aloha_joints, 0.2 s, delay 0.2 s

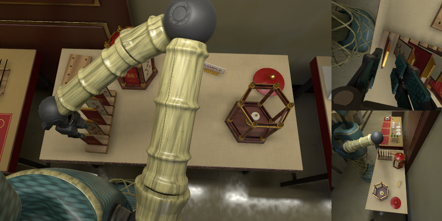R joints 117 5 67 135 97 57 26, 357 133 287, 1 0 -100, 99 11 1, 28. Torso joints 783. Base. Camera 157 -255 1252, 33 8 -94, 19 -98 -1
[2.045, 0.081, 1.166, 2.349, 1.684, 1.000, 0.454, 0.25, 0.783, 0.000, 0.000, 0.000]

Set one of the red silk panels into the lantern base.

[2.035, 0.073, 1.158, 2.347, 1.666, 0.990, 0.465, 0.25, 0.783, 0.000, 0.000, 0.000]
